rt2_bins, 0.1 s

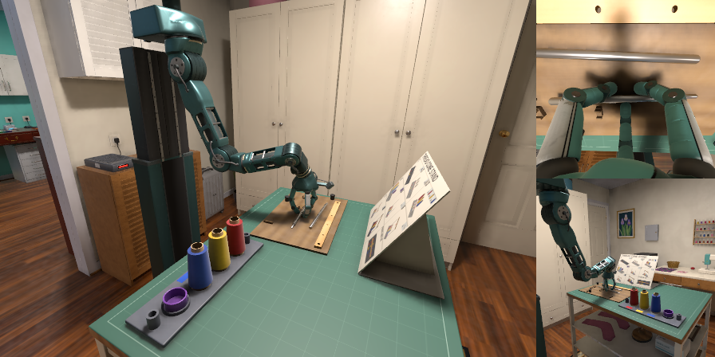R 495 138 25, 0 0 -100, -38 -92 0, 31, tips 0 -24 153, 20 12 153, -20 12 153. Base. Camera 838 -670 452, -50 80 -32, 85 53 0

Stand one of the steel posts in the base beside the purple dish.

0 128 128 128 128 128 128 232 128 132 128 124 126 128 132 126 128 128 128 128
